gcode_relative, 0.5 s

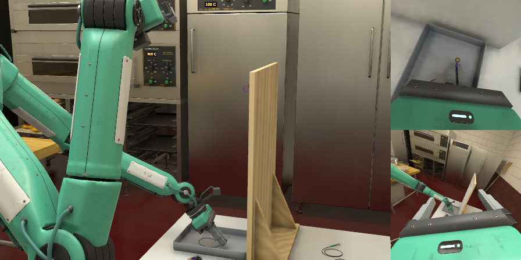R 435 -237 717, 44 89 -15, 84 -34 42, 110. L 781 221 30, 56 -30 -77, -49 -87 -1, 4. Camera 226 -1181 725, 31 93 -21, 95 -31 -1

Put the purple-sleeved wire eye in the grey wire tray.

T2 G91 G1 X0.8 Y-0.7 Z-1.9 A-0.1 B0.2 C-0.1 S5.2
